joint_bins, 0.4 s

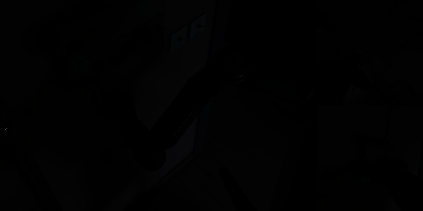R joints 115 -13 -112 72 -144 107 -48, 599 58 1222, 83 -21 -51, 32 -58 75, 0, tips 32 78 94, 26 105 123, 5 40 64, -10 38 59, -22 38 55. L joints 44 114 40 130 101 -87 141, 246 291 1449, 86 -47 -19, -47 -88 6, 96, tips 15 12 123, 21 -106 124, 4 -106 125, -13 -107 122, -28 -104 102. Torso joints 432. Camera 207 514 1951, 26 -56 -79, -91 -42 0

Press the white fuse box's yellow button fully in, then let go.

129 129 129 134 127 130 132 0 128 128 128 131 130 127 128 128 128 128 128 128 128 128 128 128 128 128 128 128 128 128 255 128 128 128 128 128 128 128 128 128 128 128 128 128 128 128 128
